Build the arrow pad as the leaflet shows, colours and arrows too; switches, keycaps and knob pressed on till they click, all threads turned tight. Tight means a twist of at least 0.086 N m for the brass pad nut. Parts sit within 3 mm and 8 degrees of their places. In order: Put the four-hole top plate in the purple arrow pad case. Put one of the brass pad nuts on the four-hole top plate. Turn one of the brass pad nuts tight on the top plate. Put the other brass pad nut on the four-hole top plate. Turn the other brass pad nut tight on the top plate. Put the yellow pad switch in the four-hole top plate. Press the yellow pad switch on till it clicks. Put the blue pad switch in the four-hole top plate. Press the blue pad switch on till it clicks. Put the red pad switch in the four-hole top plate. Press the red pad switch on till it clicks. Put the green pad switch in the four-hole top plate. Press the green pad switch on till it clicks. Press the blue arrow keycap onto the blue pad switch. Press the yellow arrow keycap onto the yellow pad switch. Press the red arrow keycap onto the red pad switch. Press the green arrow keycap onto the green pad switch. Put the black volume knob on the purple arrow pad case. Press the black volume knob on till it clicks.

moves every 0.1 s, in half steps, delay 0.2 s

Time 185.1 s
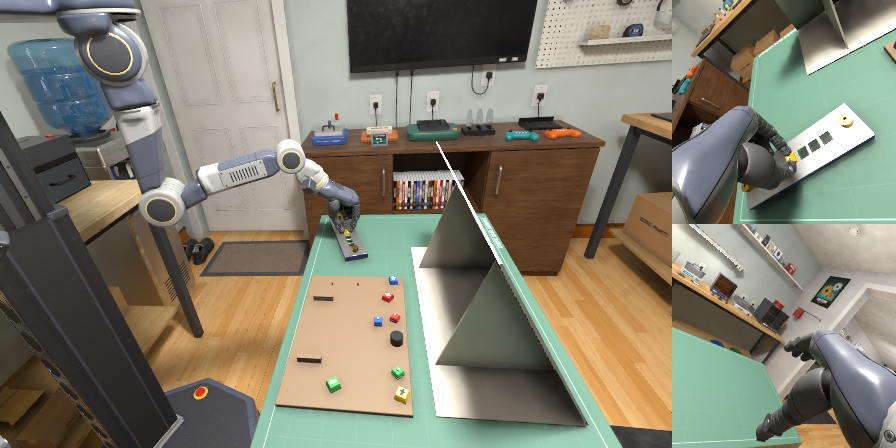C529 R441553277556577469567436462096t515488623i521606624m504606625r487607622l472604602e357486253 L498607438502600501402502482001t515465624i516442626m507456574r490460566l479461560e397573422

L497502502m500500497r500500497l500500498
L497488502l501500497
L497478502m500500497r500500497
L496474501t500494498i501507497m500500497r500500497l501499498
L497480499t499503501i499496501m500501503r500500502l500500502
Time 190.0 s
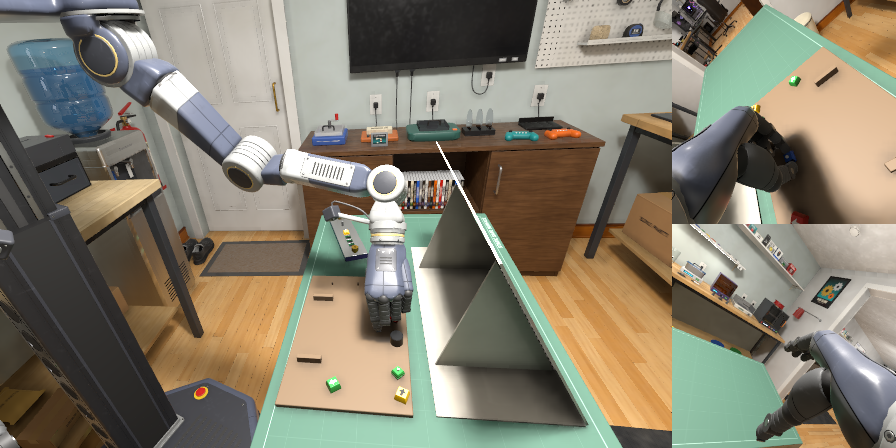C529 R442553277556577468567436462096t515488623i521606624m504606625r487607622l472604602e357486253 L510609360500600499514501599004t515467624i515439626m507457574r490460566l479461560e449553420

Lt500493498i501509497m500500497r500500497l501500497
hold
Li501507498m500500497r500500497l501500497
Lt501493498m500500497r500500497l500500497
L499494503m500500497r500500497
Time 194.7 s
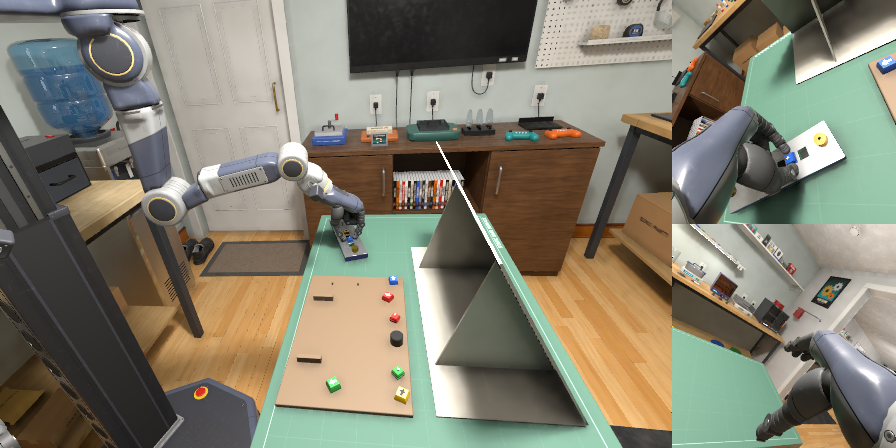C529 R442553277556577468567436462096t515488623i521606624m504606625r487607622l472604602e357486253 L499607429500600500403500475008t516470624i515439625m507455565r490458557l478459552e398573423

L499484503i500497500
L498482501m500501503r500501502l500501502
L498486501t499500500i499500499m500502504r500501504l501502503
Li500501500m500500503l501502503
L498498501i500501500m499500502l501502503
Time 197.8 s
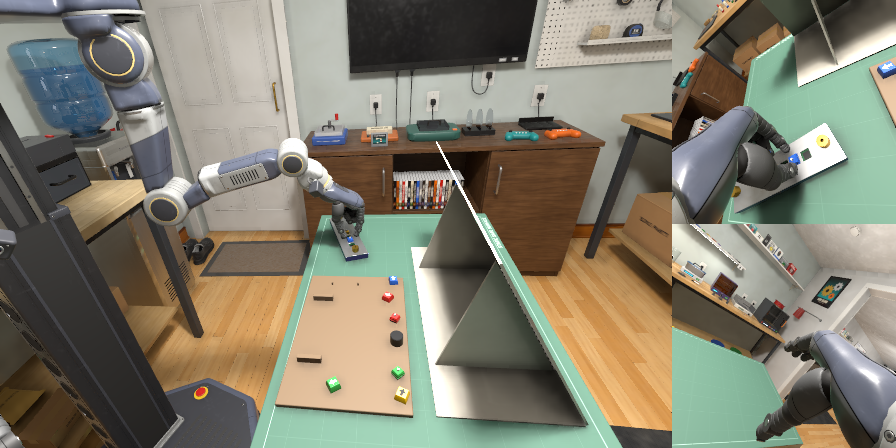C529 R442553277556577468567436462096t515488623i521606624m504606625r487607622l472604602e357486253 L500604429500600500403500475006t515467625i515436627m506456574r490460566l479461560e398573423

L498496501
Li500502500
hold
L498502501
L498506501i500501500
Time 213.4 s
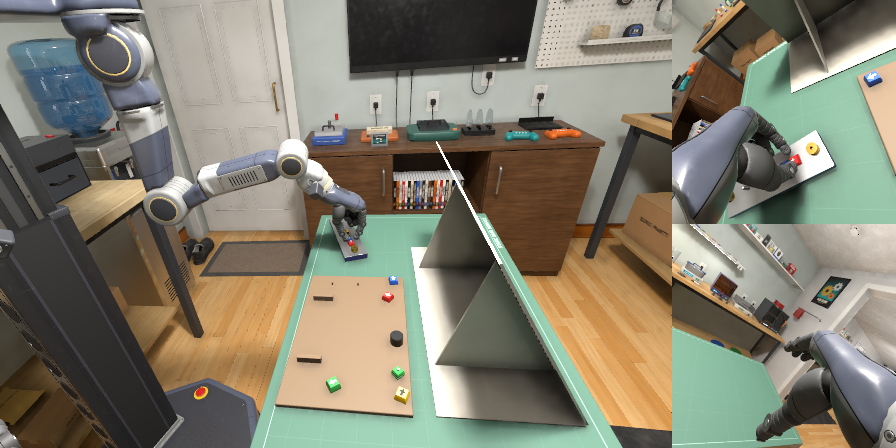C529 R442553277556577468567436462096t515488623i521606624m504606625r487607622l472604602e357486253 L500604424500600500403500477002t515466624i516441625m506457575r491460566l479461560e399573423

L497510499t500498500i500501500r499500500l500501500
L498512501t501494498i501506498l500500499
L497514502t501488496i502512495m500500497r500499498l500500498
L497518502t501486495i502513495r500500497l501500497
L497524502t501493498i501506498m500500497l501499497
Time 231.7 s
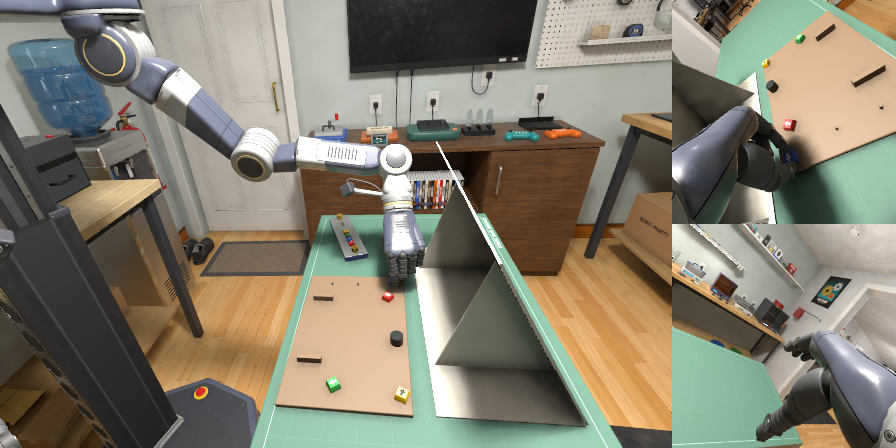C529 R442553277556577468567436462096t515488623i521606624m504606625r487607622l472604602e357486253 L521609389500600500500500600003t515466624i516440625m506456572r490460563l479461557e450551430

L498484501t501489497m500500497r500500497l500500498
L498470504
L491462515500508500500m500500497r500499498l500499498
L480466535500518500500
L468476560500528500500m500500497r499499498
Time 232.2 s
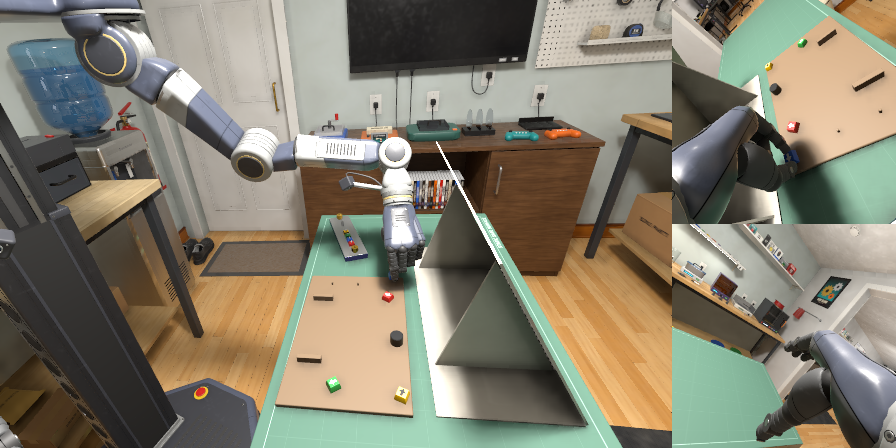C529 R442553278556577468567436462096t515488623i521606624m504606625r487607622l472604602e357486253 L521605390500600500501500600003t515466624i516440625m506456567r491460559l479460553e450552430

L454488583500540500500
L446494593498550501500m500499498r499499499l500499499
L448498592499556503500
L456498579501562502500
L465498564501570502500m500500499r500498499
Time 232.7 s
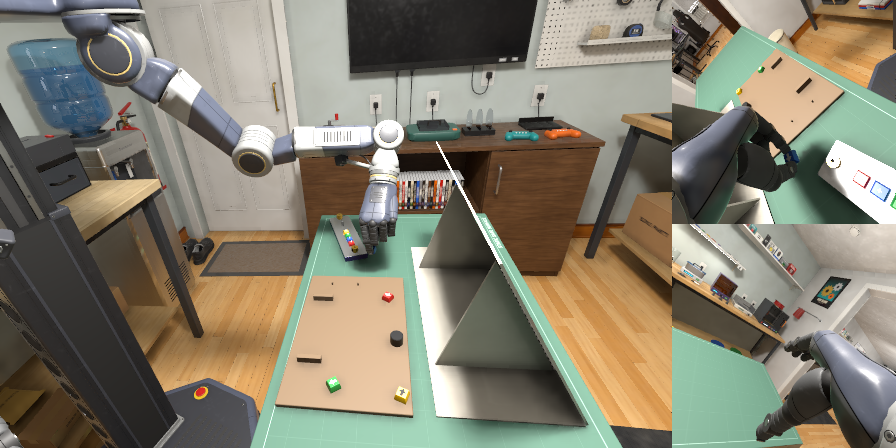C529 R442552278556577468567436462096t515488623i521606624m504606625r487607622l472604602e357486253 L510601409501600499535500594003t515466624i516440625m507455564r490459557l478459551e448552438

L473500549501574502500
L475500543501576502500e529468507
L477500537500574500500e522474507
L480500535500566500500e515476512
L483504525501550502500e512478514
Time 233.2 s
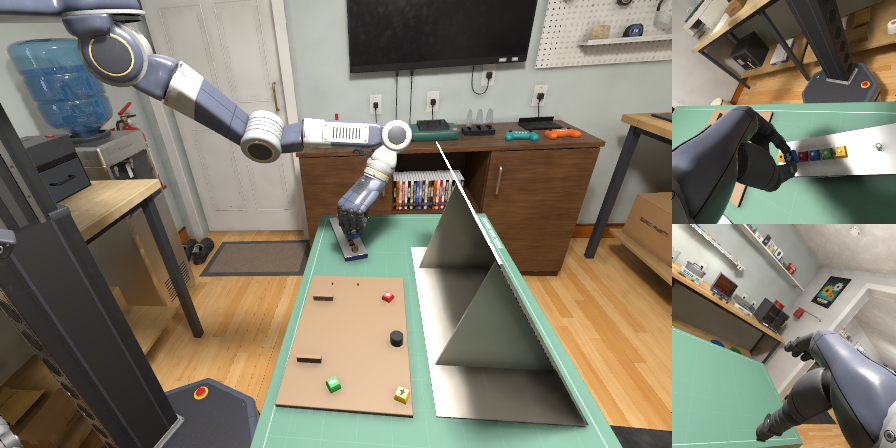C529 R442553277556577468567436462096t515488623i521606624m504606625r487607622l472604602e357486253 L502601424500600500586500551003t515466624i516440625m507455563r490457556l478459551e453545443

L489504517501530502500e508486509
L496504508500516500500
hold
hold
L497498499
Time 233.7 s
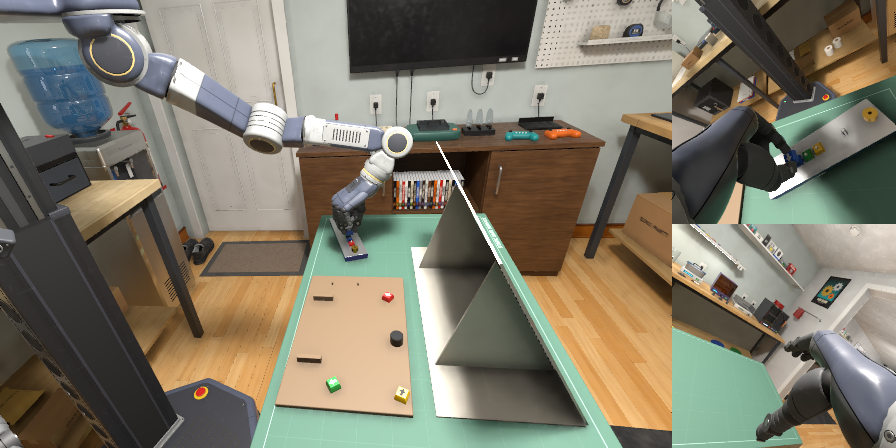C529 R442552278556577468567436462096t515488623i521606624m504606625r487607622l472604602e357486253 L499602429500600500598500520003t515466624i516440625m507455563r490457556l478459551e454542446

hold
L497500499500498500500t502485495i502514496
L497502499500496500500t502484494i502515495
L497504499500496500500
L497506499500496500500
L497508499500496500500
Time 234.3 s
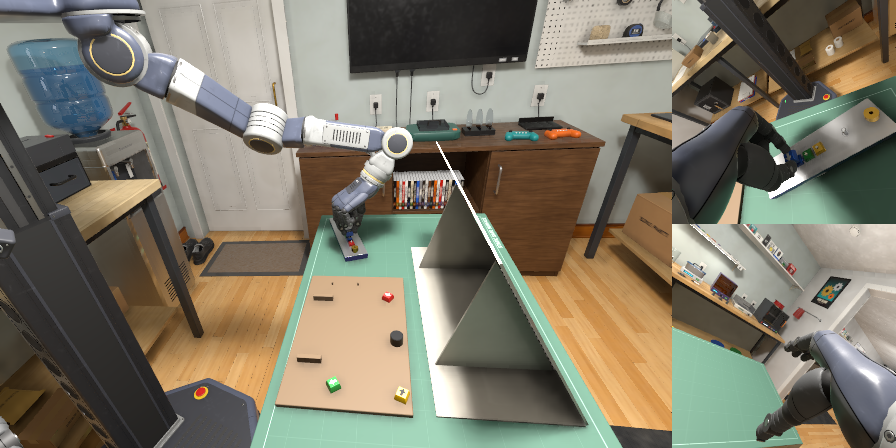C529 R442552278556577468567436462096t515488623i521606624m504606625r487607622l472604602e357486253 L499602429500600500598500521003t515465624i515440626m507455563r490457556l478459551e454542446

L497508499
L497506499
L498504501
hold
hold
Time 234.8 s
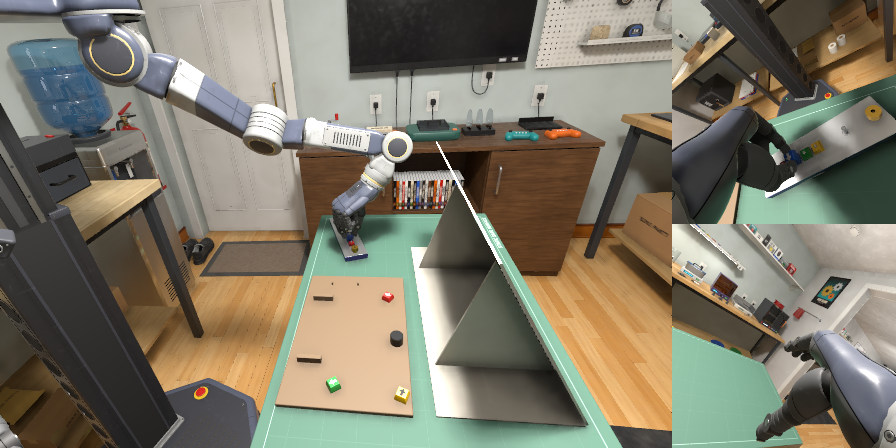C529 R442552278556577468567436462096t515488623i521606624m504606625r487607622l472604602e357486253 L499605428499600500597501523003t515465624i515440626m507455563r490457556l478459551e454542445

L497502499
L497506499
L498512501
L498516501
L497518499
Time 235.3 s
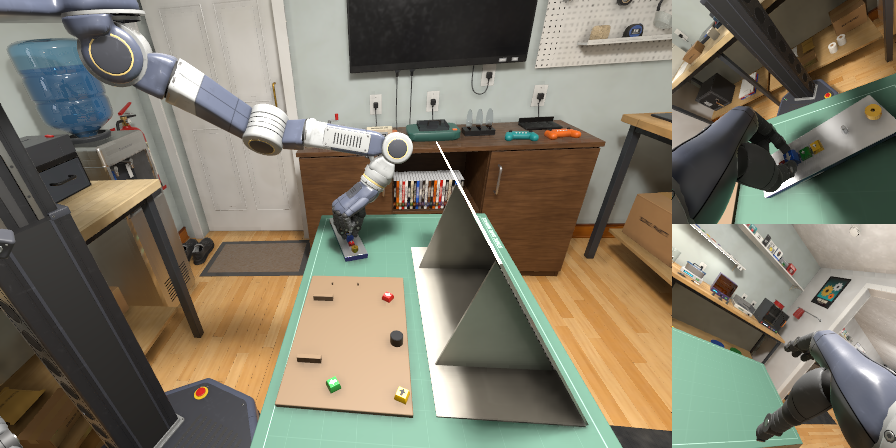C529 R442552278556577468567436462096t515488623i521606624m504606625r487607622l472604602e357486253 L499605428499600500597501523003t515465624i515440626m507455563r490457556l478459551e454542445

L497518499
L498512501t501485496i503517494
L498506501
L498500501
L498498501
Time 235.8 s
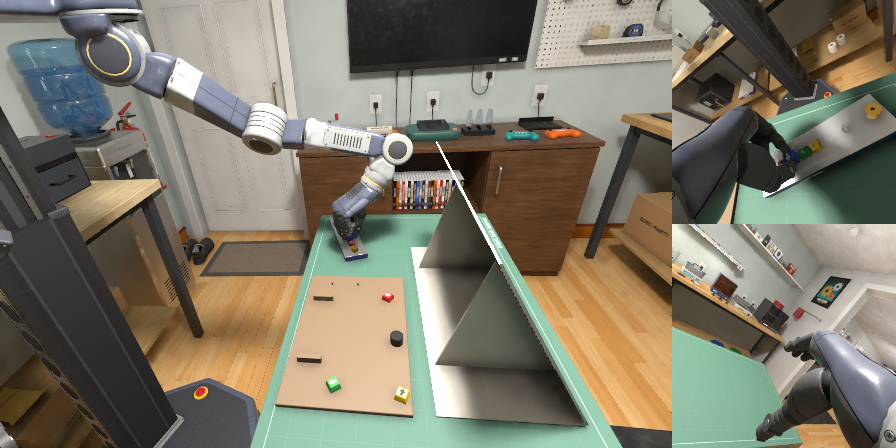C529 R442553277556577468567436462096t515488623i521606624m504606625r487607622l472604602e357486253 L499606428500600500597500523003t515466624i516440626m507455563r490457556l478459551e455542444

L498496501
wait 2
L497496499t501489496i502513496
Lt500496499i500504499
Lt500501500i500499500
Lt500502500i500498500
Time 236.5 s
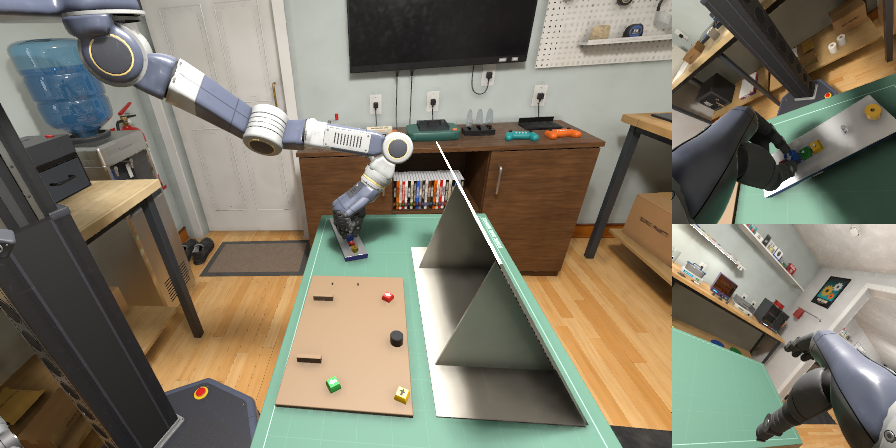C529 R442552278556577468567436462096t515488623i521606624m504606625r487607622l472604602e357486253 L500605428499600500597501523003t515465624i516440626m507455563r490457556l478459551e454542445

Lt500503500i500497500
Lt500504500i500496500
Lt500504500m500501505r500502503l500500503
L497500502t500503500m500501504r500503504l500501503
Lm500501507r500501504l501502506
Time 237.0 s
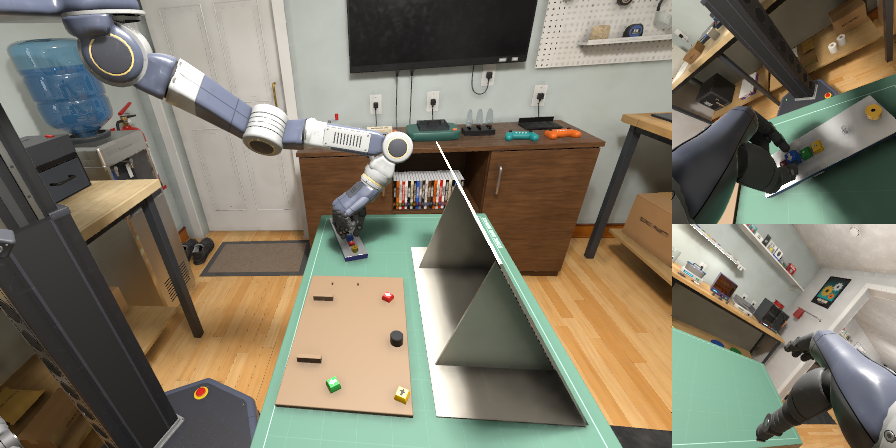C529 R442552278556577468567436462096t515488623i521606624m504606625r487607622l472604602e357486253 L500605428500600500597500523010t515470624i516435626m507455563r490457556l478459551e454542445

Lr500500503
Lm500500504r500500502l500500503
L497496499m499499503r500500502l500500502
L499492498m500500502r500500502l500500502
L501484490500494500500m500500502r500500502
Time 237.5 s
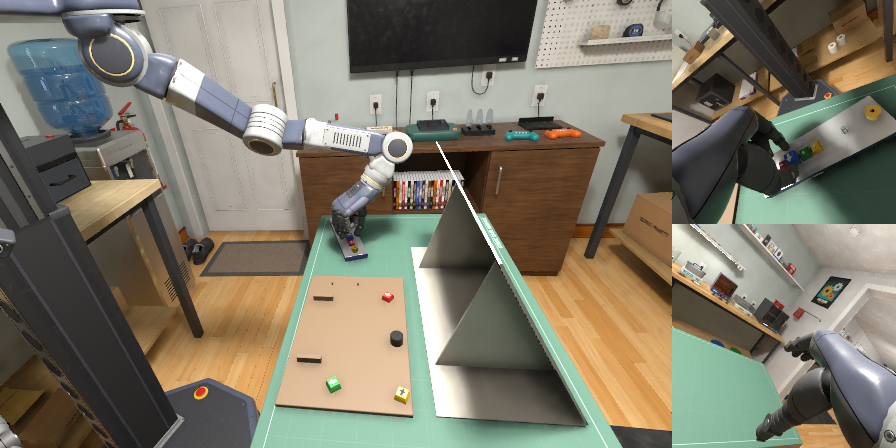C529 R442552278556577468567436462096t515488623i521606624m504606625r487607622l472604602e357486253 L499605428500600500597501523012t515472624i516434626m507457571r490459562l478460557e454542445

L501476476500484500500m500500502r500500502
L504478447500464500500r500500502
L508486418500446500500
L513492396500432500500r500501501
L515496385499424498500r500501501
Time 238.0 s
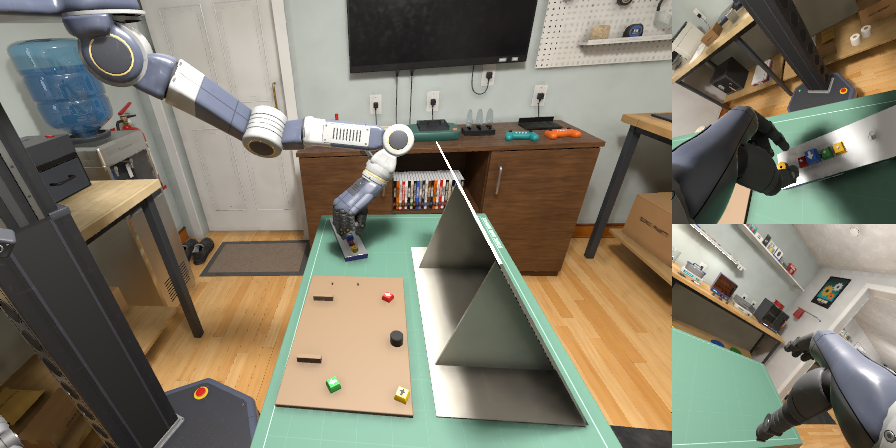C529 R442552278556577468567436462096t515488623i521606624m504606625r487607622l472604602e357486253 L501600420499600500591501542012t515472624i516434626m506456574r490459565l478461559e454543444

L514498383499420498500e476534475
L514498383499420498500e472536475
L515498380499420498500
L515500380499420498500
L516500382499420498500
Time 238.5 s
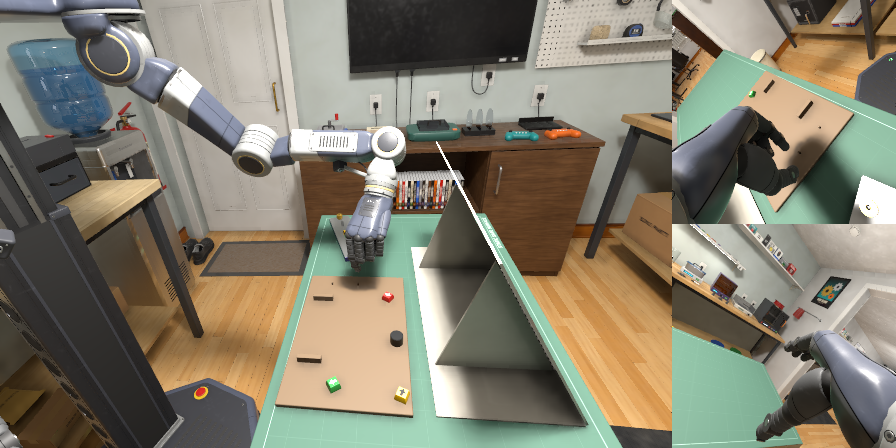C529 R442553278556577468567436462096t515488623i521606624m504606625r487607622l472604602e357486253 L505600389500600500541500591012t515472624i516434626m506456574r490460566l478460559e449551437

L515500380499420498500
L516498379499418498500
L516498382501420497500
L516498382499422496500
L515500385499424496500
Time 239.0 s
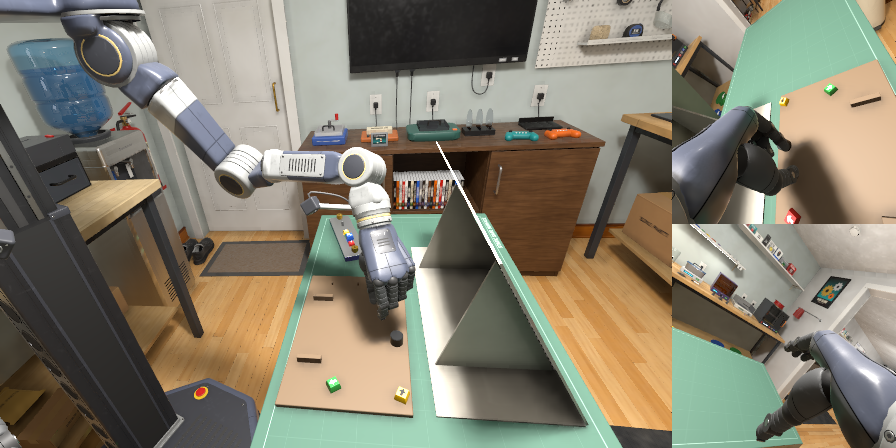C529 R442552277556577468567436462096t515488623i521606624m504606625r487607622l472604602e357486253 L510600356498600500467499594012t515472624i516434626m506456574r490460566l478460559e442559425

L514500395501430497500
L512502409501438497500
L508504435499456496500
L503502465499476496500
L501500487501490497500
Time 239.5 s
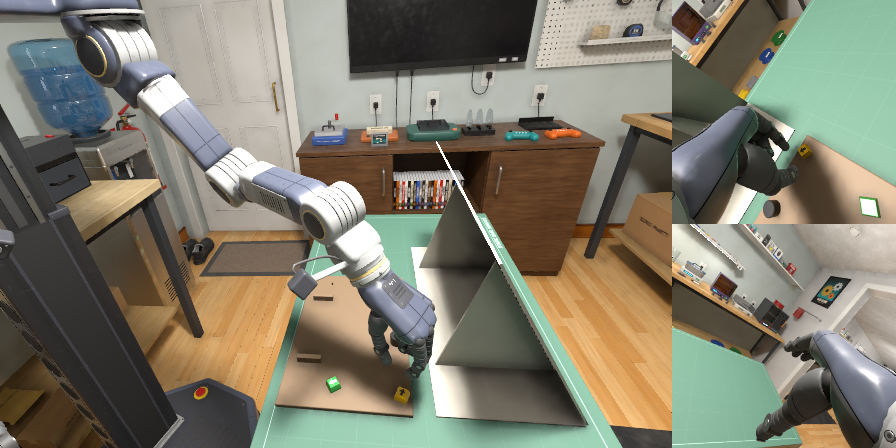C529 R442553277556577468567436462096t515488623i521606624m504606625r487607622l472604602e357486253 L514601328498600500417499556012t515472624i516434626m506456574r490460566l478460559e445555407

L500500500499496498500
hold
hold
hold
hold
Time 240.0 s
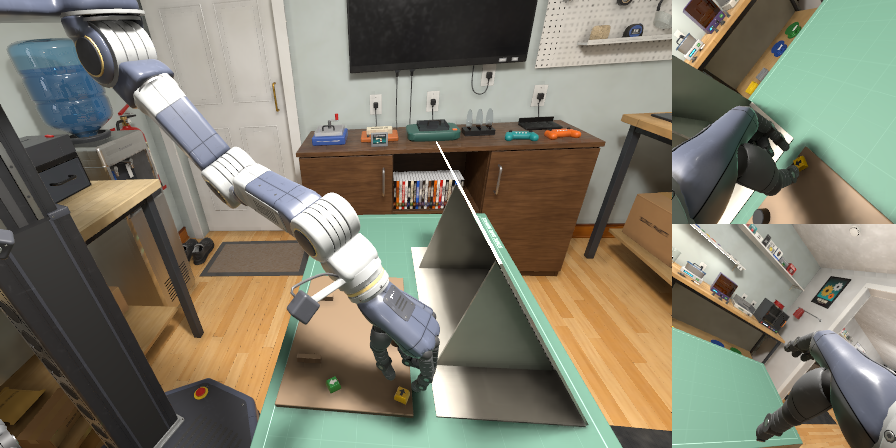C529 R442553277556577468567436462096t515488623i521606624m504606625r487607622l472604602e357486253 L514601325500600500413500549012t515472624i516434626m506456574r490460566l478460559e445553402

L499508503
L498520504500502500500
L498528504
L498532504
L499526503
L499516503
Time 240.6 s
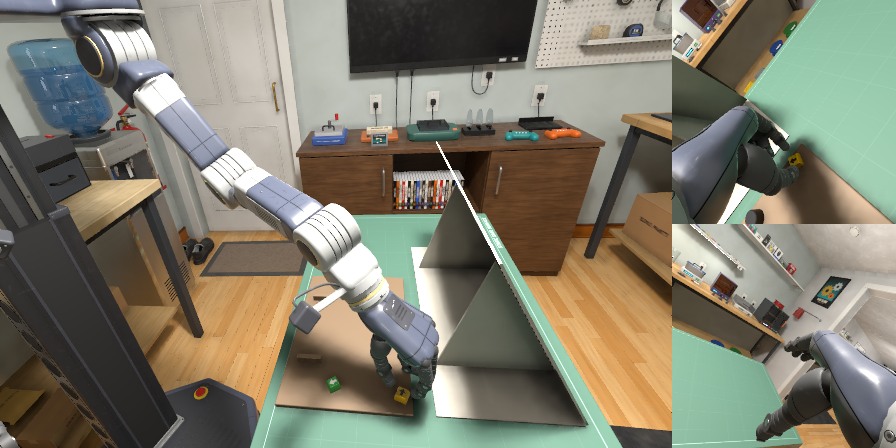C529 R442553277556577468567436462096t515488623i521606624m504606625r487607622l472604602e357486253 L514606325500600500413500550012t515472624i516434626m506456574r490460566l478460559e444554402

L499506503
hold
Li499500499
hold
Lt500496500i500506500
Lt500495500i500504500
Li501505500
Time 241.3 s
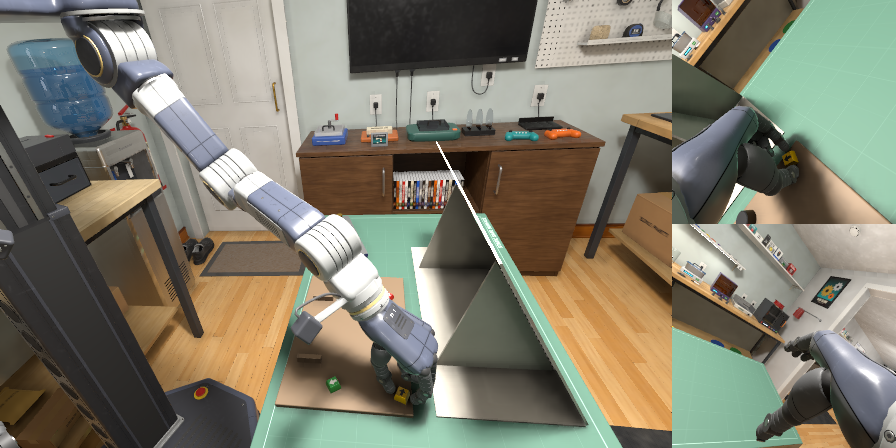C529 R442553277556577468567436462096t515488623i521606624m504606625r487607622l472604602e357486253 L514609325500600500413500550011t515472624i515435625m506456574r490460566l478460559e444554401

L499500503t500494500i500501500
Lt500494500
Lt500494500
Lt500494498i501507498
Lt501490496i502511497m500500497r500500498l501500498
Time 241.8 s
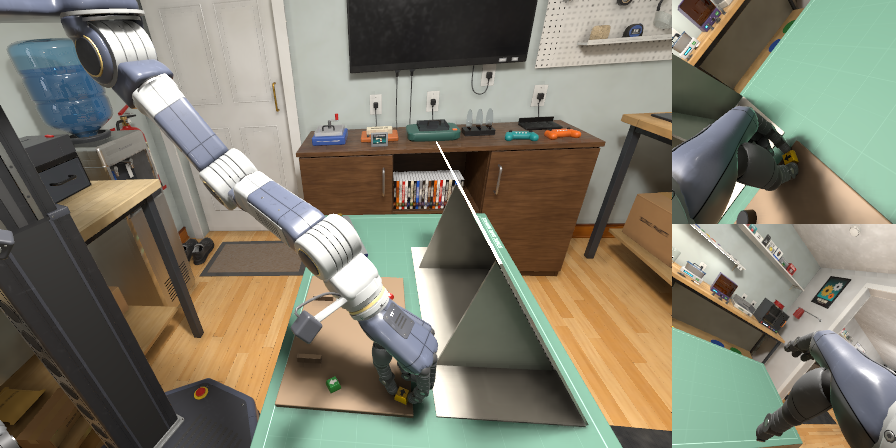C529 R442553277556577468567436462096t515488623i521606624m504606625r487607622l472604602e357486253 L514609325500600500413500550006t515468625i515438626m506456574r490460566l478460559e444554401

Lt501489496i502512496r500500497
Lt501487496i502512497m500500497r500500497l501500497
Lm500500497r500500497
L499496503m500500497r500500497l501500498
L498490504i501511496m500500497r500500497l500500498
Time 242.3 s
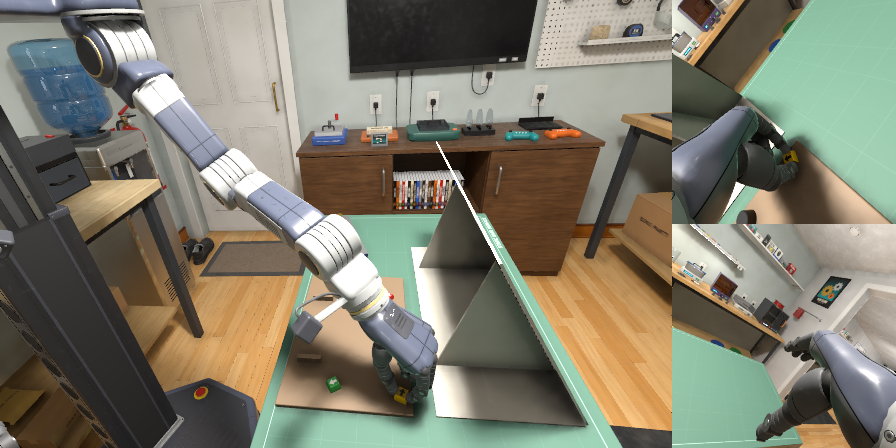C529 R442553277556577468567436462096t515488623i521606624m504606625r487607622l472604602e357486253 L514609325500600500413500550003t515467625i516441626m506456571r490460563l479460557e444554401

L498476504
L497462509m500500497r500499497l500500498
L495462532500494500500e502506525
L491470559500490500500m500500497r500499498l500499498e490520540
L486484588500484500500
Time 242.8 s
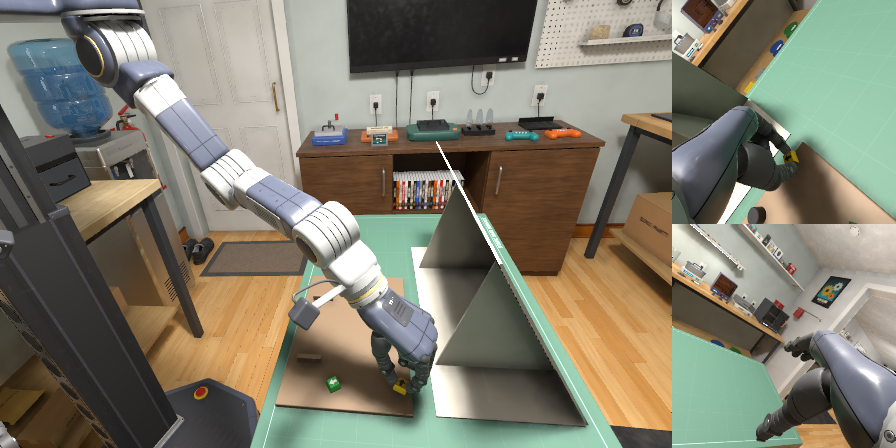C529 R442553277556577468567436462096t515488623i521606624m504606625r487607622l472604602e357486253 L514603326500600500413500549003t515466625i516441626m506456566r490460559l479460554e444554403

L484494611500480500500m500499498r500499498l500499498
L482498622501478502500
L480498623501478502500
L480500623501478502500t502488496m500500499r499498499l500499500
L480502623503478501500
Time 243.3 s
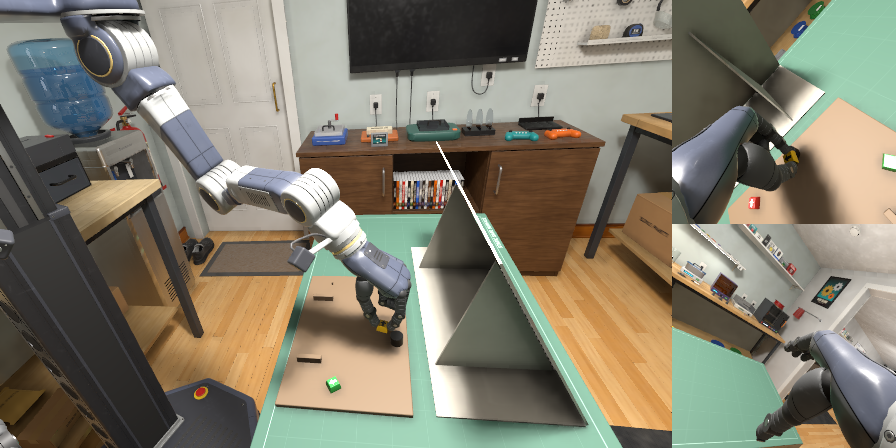C529 R442552277556577469567436462096t515488623i521606624m504606625r487607622l472604602e357486253 L510600353500600500406500534004t515466625i516441626m507455563r490459556l478459551e434564417

L480502623502478499500
L482500625500476500500
L482500625501476502500
L483500624501478502500
L482500622500478500500
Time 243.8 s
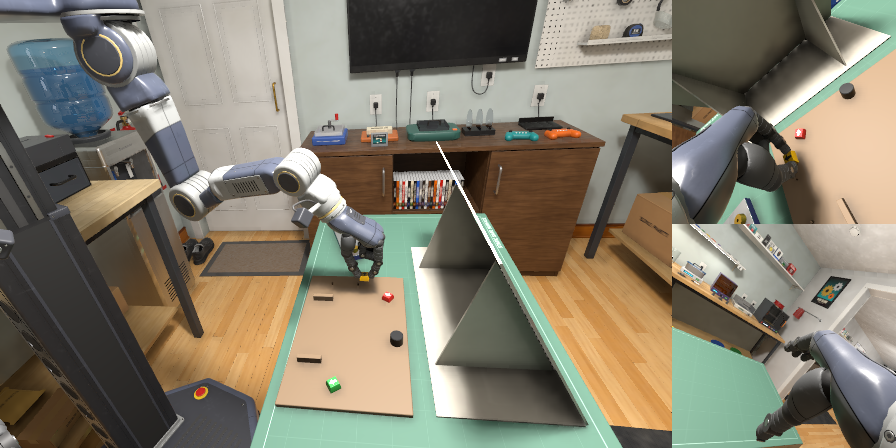C529 R442552277556577468567436462096t515488623i521606624m504606625r487607622l472604602e357486253 L505600386500600499401500513004t515466624i516441626m507455563r490457556l478458551e414571425

L480500623502478499500
L479500621503478501500
L481500620501478502500
L483502609500480500500
L486504595500482500500
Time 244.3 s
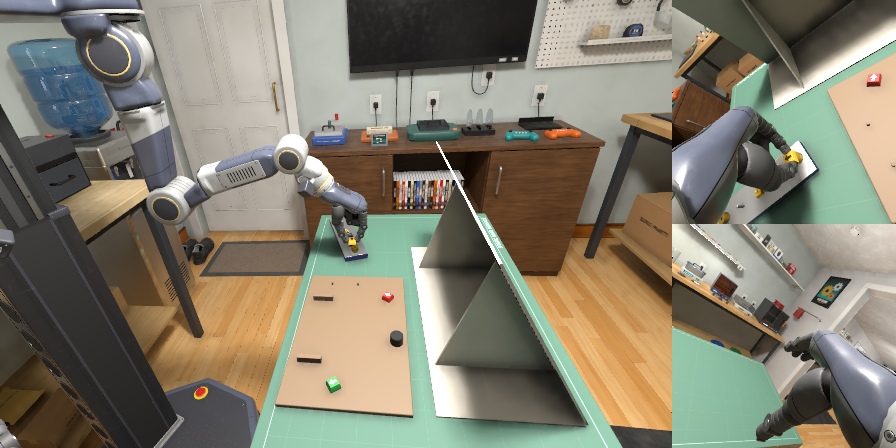C529 R442553277556577468567436462096t515488623i521606624m504606625r487607622l472604602e357486253 L500600419500600500400500492004t515466624i516441626m507455563r490457556l478458551e400573424

L489506567501488502500
L493506536501494502500
L495502515
hold
hold
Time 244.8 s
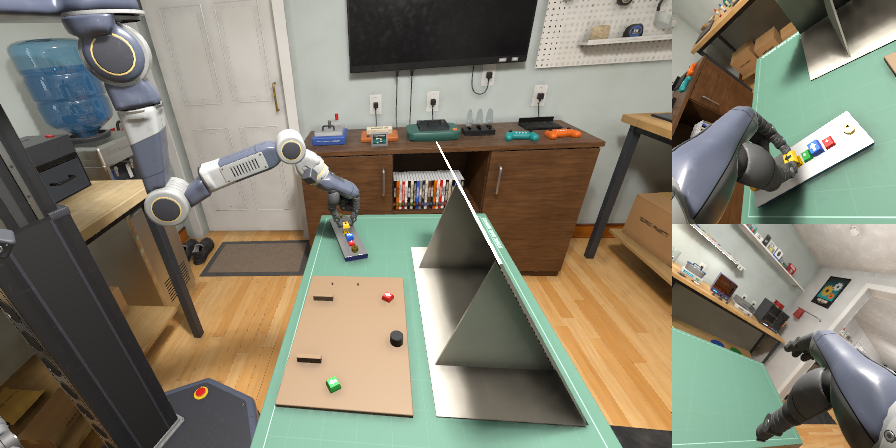C529 R442552278556577468567436462096t515488623i521606624m504606625r487607622l472604602e357486253 L497602438499600500402499480004t515466624i516441626m507455563r490457556l478458551e398573423

hold
L498502501502498496500t502485495i503515494
L497504499504498492500t502484495
L497506499502498492500
L498508501503500493500
L498510501502500496500
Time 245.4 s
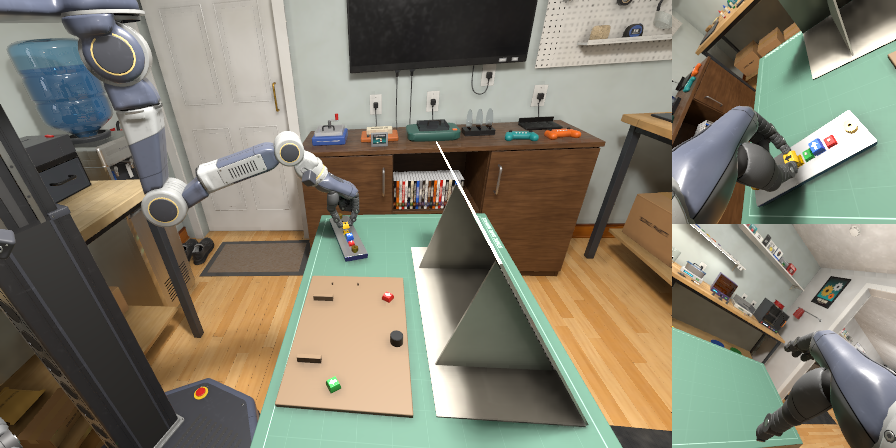C529 R442553277556577468567436462096t515488623i521606624m504606625r487607622l472604602e357486253 L497602438502600502402502479003t516466624i516441625m507455563r490457556l478458551e396573422

L498508501
L498506501
L498504501
hold
hold
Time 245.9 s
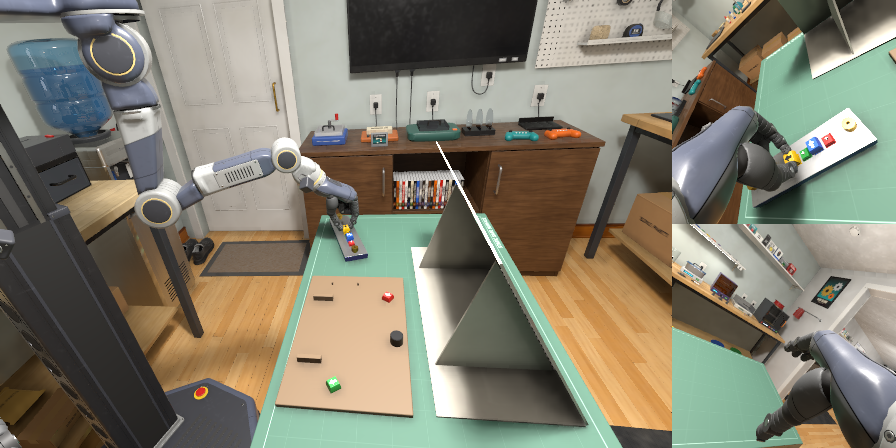C529 R442553277556577468567436462096t515488623i521606624m504606625r487607622l472604602e357486253 L497604438505600503402506479003t516466624i517441625m507455563r490457556l478458551e394573421

L498502501
L498506501
L498512501
L498516501
L498518501
L498518501
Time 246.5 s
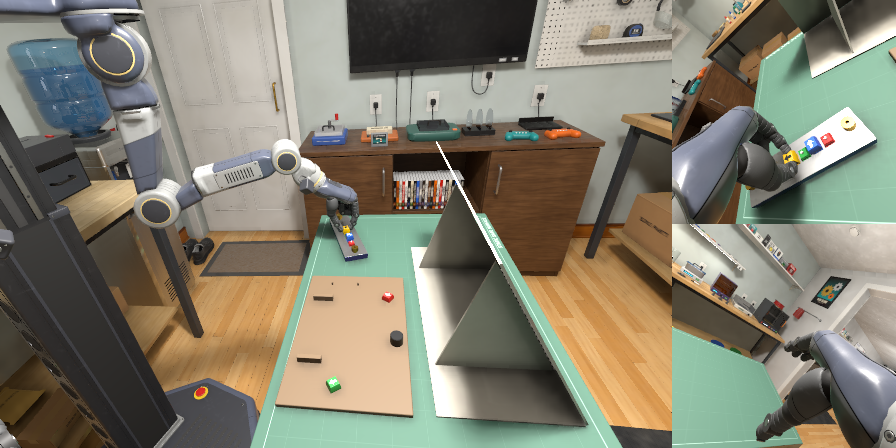C529 R442552277556577468567436462096t515488623i521606624m504606625r487607622l472604602e357486253 L497605438506600503402506479003t516466624i517441625m507455563r490457556l478458551e394572421

L498512501
L498506501
L498502501
L498498501498500501500
L498496501
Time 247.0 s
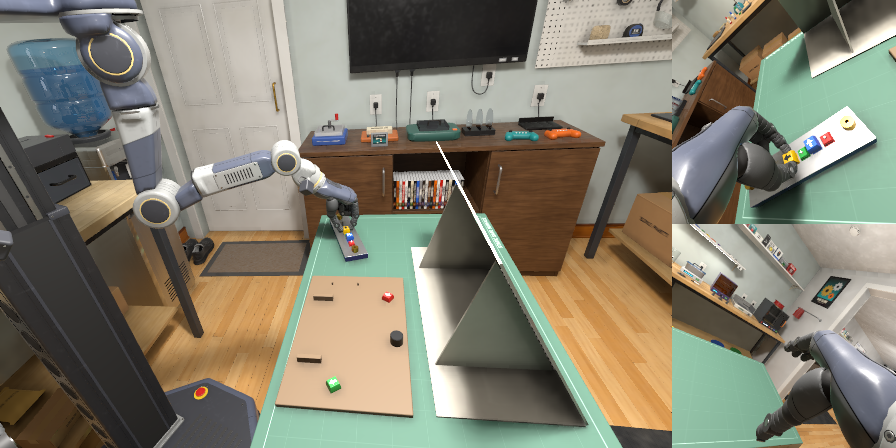C529 R442553277556577469567436462096t515488623i521606624m504606625r487607622l472604602e357486253 L497605438506600503402506479003t515466624i517441625m507455563r490457556l478458551e394573421

L498496501
L498496501
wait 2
Lt502492498i501508498
Lt500500499i500500501
Lt500501500i500499500
Lt500503500i500498499
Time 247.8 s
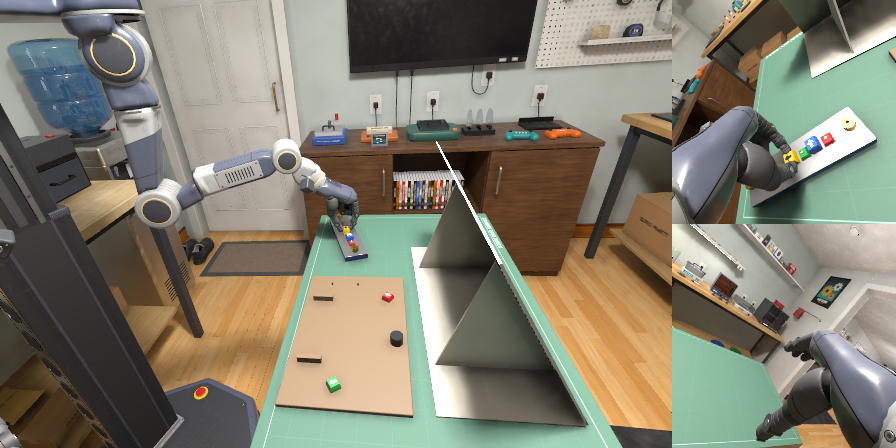C529 R442552277556577468567436462096t515488623i521606624m504606625r487607622l472604602e357486253 L497605438505600502402505479004t516466624i517440626m507455563r490457556l478458551e394573421

Lt500504500i500497499
Li500496500
Lt500503500i499497500m500501504r500501502l500501501
Lm500502507r500502506l501502505
L498498501i499499500m500502508r500501505l500501503
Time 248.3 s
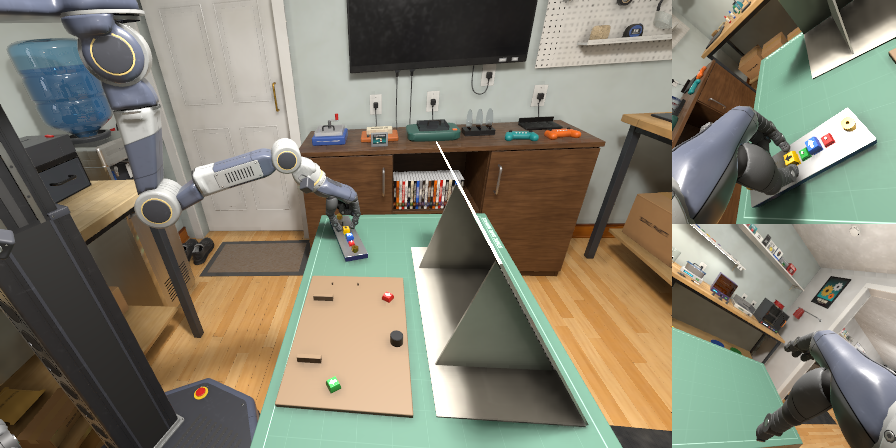C529 R442553277556577468567436462096t515488623i521606624m504606625r487607622l472604602e357486253 L497605438505600502402506479011t515471624i516436625m507455563r490457556l478458551e394573421

L498494501m500502504r500501503l501501505
L499488496500498500500m500500502r500500502l501501504
L503482486500496500500m500500502r500500502
L510480465500490500500r500500502l500500502
L520482439498480501500m500500502r500500502
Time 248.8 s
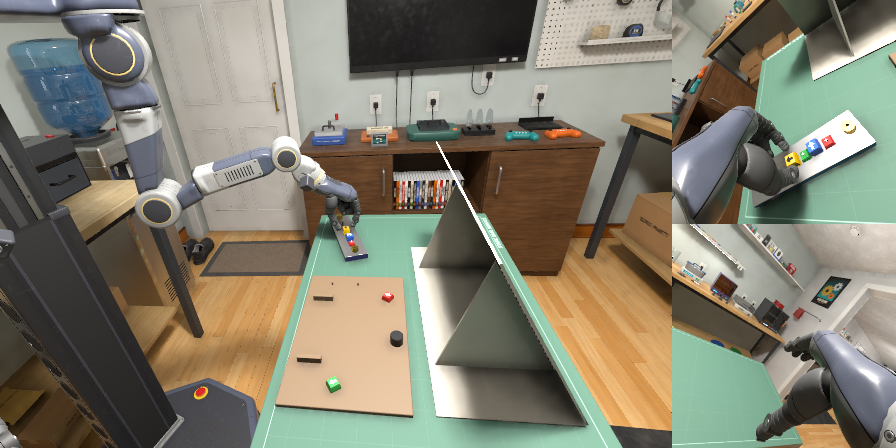C529 R442552277556577468567436462096t515488623i521606624m504606625r487607622l472604602e357486253 L497603437505600502403505478011t515472624i515434625m507458571r490459562l479461558e394573421

L527486413499472503500m500499502r500500502l500500501
L532494395499468503500r500500502
L533498387497466502500e588492514
L535500386497464502500r500501501
L534500389498462501500
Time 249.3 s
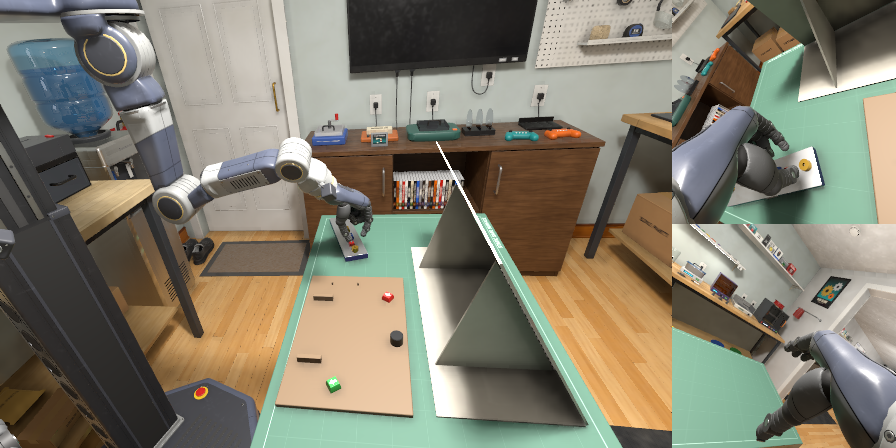C529 R442553277556577468567436462096t515488623i521606624m504606625r487607622l472604602e357486253 L504600415503600503410504457012t515472624i515434625m507457574r490459565l478461560e404572424

L535498386497464502500
L532498393497466502500
L527500406497470502500
L519504430496478501500
L511506459497486499500
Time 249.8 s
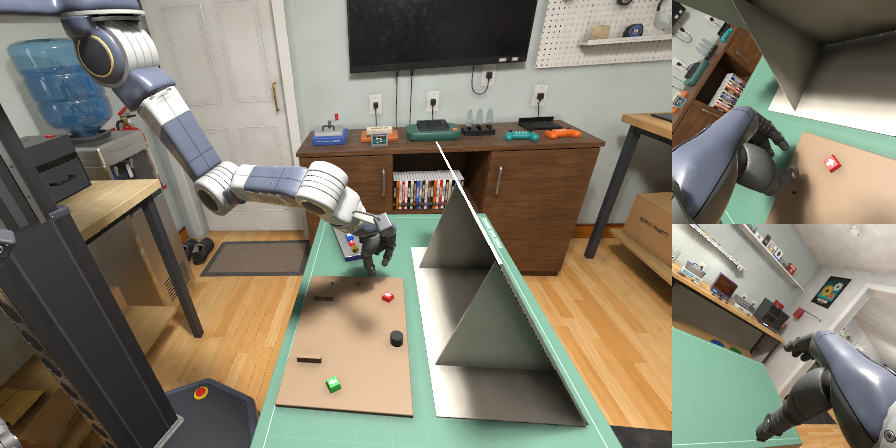C529 R442553277556577468567436462096t515488623i521606624m504606625r487607622l472604602e357486253 L514600385500600502429501430012t515472624i515434625m507457574r490460566l478461560e432565417

L505504482
hold
hold
hold
L498500501
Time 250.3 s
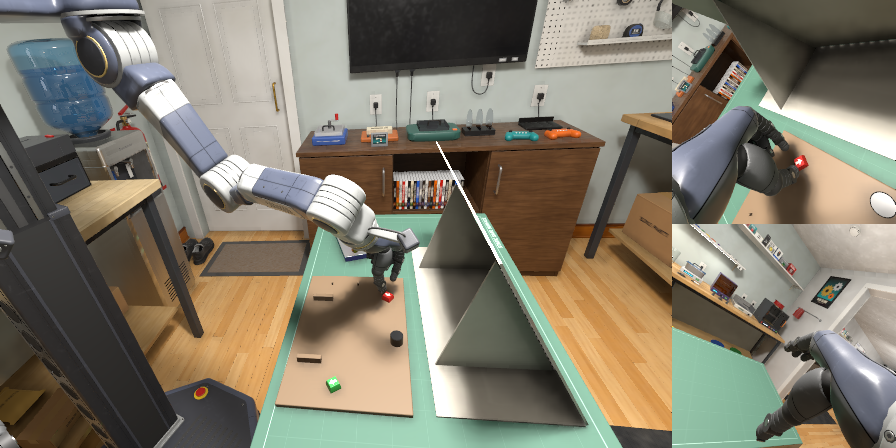C529 R442552277556577468567436462096t515488623i521606624m504606625r487607622l472604602e357486253 L516601376500600501436501424012t515472624i515434625m507457574r490460566l478461560e440559408

L498504501
L498514501
L498524504498502501500
L498530504
L499530503500502500500
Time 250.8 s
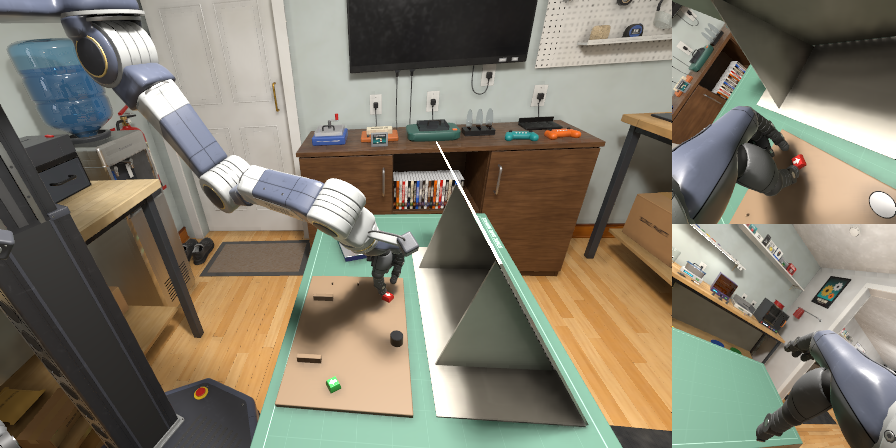C529 R442553277556577468567436462096t515488623i521606624m504606625r487607622l472604602e357486253 L516603376500600500435500424012t515472624i515434625m507457574r490460566l478461560e440559409

L498522501
L498512501
hold
hold
Lt500496500i500503500
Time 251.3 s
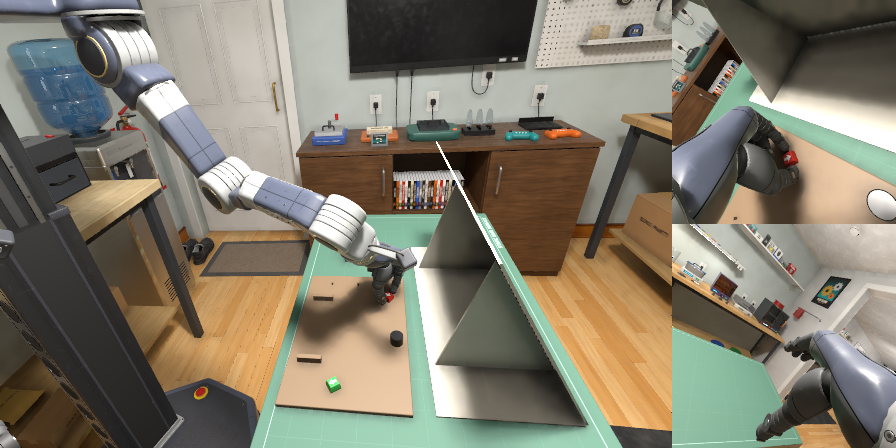C529 R442552277556577468567436462096t515488623i521606624m504606625r487607622l472604602e357486253 L516609377500600500434500425012t515472624i515434625m507457574r490460566l478461560e439560409

Lt500495500i500504500
Li500505500
Lt499496500i500506500
Lt500496500i501507500
Lt500496500i501507499
Lt500497499i501507498
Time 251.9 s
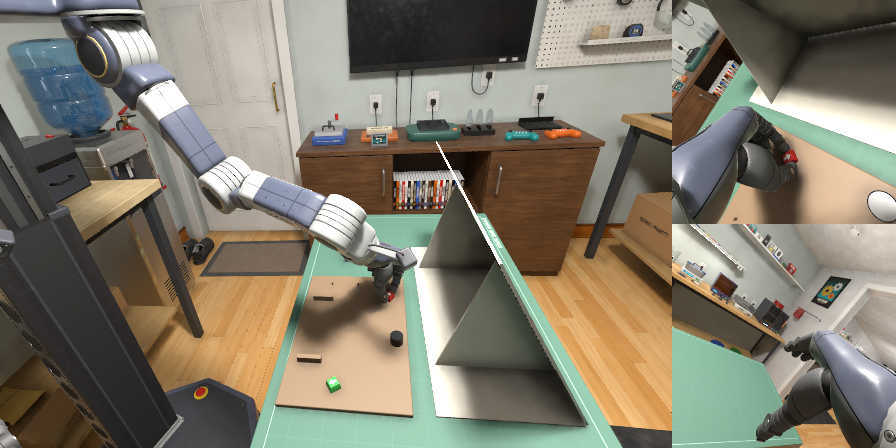C529 R442553277556577468567436462096t515488623i521606624m504606625r487607622l472604602e357486253 L516609377500600500434500425005t515467624i515437626m507457574r490460566l478461560e439560409

Lt501493497i502510496m500500498r500499498l501500498
Lt501489496i502513495m500500497r500500497
Li502512496m500500497r500500497l501500497
Lm500500497r500500497
L497496502m500500497r500500497l501500498
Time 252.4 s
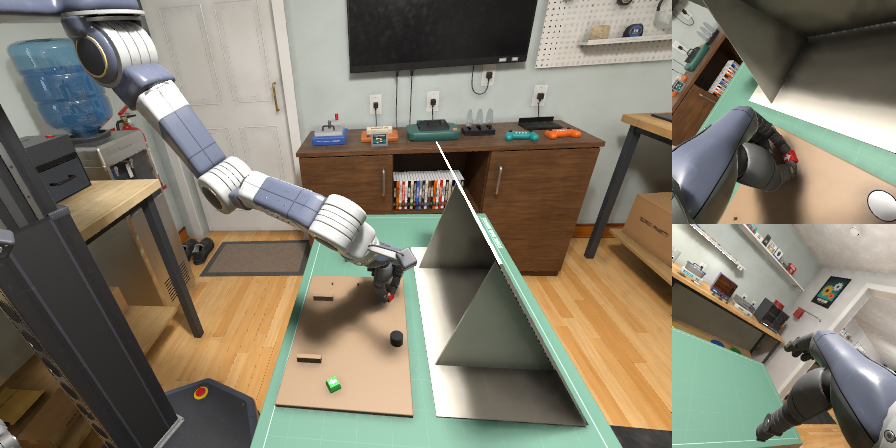C529 R442553277556577468567436462096t515488623i521606624m504606625r487607622l472604602e357486253 L516609377500600500434500425003t515466624i516440625m507457572r490460564l479461558e439560409

L497488502m500500497r500500497l500500498
L499474506
L496462512499504498500m500500497r500499497l500500498
L490464535499514498500
L479472562500524500500m500500497r500499497l500499498
